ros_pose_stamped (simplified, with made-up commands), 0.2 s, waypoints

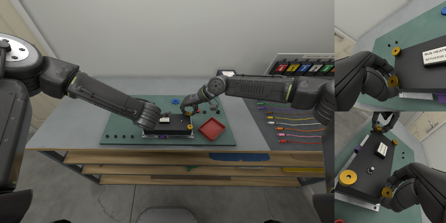R 532 -102 91, 0 -2 -100, 27 96 -2, 19, tips 15 23 104, 20 54 105, 5 54 105, -9 35 48, -18 35 43. L 458 98 90, -1 -1 -100, -85 -52 1, 18, tips 12 -23 104, 20 -53 105, 5 -54 105, -8 -36 48, -18 -35 43. Base. Head 0 49. Camera 132 0 560, 66 0 -75, 0 -100 0
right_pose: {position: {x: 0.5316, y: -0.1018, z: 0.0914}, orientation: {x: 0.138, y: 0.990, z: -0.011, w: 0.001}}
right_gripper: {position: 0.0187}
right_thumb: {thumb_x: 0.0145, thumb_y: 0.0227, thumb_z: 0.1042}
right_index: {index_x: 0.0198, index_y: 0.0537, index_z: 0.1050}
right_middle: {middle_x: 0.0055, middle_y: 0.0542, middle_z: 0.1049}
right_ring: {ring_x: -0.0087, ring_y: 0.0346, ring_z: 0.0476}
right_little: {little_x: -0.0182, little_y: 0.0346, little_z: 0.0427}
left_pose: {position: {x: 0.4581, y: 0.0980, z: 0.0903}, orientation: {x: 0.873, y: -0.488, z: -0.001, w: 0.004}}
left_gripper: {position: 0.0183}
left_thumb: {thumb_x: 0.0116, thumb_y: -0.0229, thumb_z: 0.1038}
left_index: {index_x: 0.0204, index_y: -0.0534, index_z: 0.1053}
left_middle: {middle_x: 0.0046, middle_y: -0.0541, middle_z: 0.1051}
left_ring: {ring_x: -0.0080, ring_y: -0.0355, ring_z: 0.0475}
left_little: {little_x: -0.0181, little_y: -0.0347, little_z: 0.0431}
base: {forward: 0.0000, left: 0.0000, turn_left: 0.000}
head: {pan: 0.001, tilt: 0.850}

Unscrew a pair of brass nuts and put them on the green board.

right_pose: {position: {x: 0.5308, y: -0.1014, z: 0.0917}, orientation: {x: -0.124, y: 0.992, z: -0.003, w: 0.003}}
right_gripper: {position: 0.0038}
right_thumb: {thumb_x: 0.0140, thumb_y: 0.0376, thumb_z: 0.1002}
right_index: {index_x: 0.0192, index_y: 0.0463, index_z: 0.1032}
right_middle: {middle_x: 0.0050, middle_y: 0.0483, middle_z: 0.1028}
right_ring: {ring_x: -0.0087, ring_y: 0.0356, ring_z: 0.0466}
right_little: {little_x: -0.0181, little_y: 0.0355, little_z: 0.0427}
left_pose: {position: {x: 0.4578, y: 0.0979, z: 0.0916}, orientation: {x: 0.973, y: -0.232, z: -0.004, w: -0.003}}
left_gripper: {position: 0.0033}
left_thumb: {thumb_x: 0.0148, thumb_y: -0.0353, thumb_z: 0.1004}
left_index: {index_x: 0.0191, index_y: -0.0454, index_z: 0.1024}
left_middle: {middle_x: 0.0046, middle_y: -0.0467, middle_z: 0.1021}
left_ring: {ring_x: -0.0081, ring_y: -0.0357, ring_z: 0.0473}
left_little: {little_x: -0.0179, little_y: -0.0347, little_z: 0.0430}
base: {forward: 0.0001, left: 0.0000, turn_left: 0.000}
head: {pan: 0.000, tilt: 0.850}
